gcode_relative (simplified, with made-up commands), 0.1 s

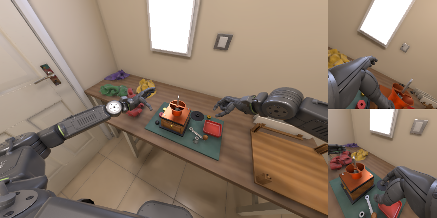R 500 -154 228, -5 52 -85, 100 10 0, 15, tips 13 20 104, 13 60 106, 5 36 62, -9 34 55, -18 33 50. L 562 139 208, 15 -96 -23, -98 -12 -15, 81, tips 13 31 89, 18 -111 89, 3 -111 91, -11 -111 88, -26 -103 72. Base. Camera 134 14 573, 70 13 -70, 18 -98 0

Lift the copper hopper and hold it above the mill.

T1 G91 G1 X0.0 Y0.0 Z0.0 A0.0 B0.0 C0.0 S15.8
T2 G91 G1 X1.2 Y-9.4 Z-6.9
T2 M100 (thumb) -0.5 -3.5 3.5
T2 M100 (index) -0.1 6.8 5.3
T2 M100 (middle) -0.4 3.5 3.6
T2 M100 (ring) 0.0 4.2 3.6
T2 M100 (little) 1.3 3.2 3.9
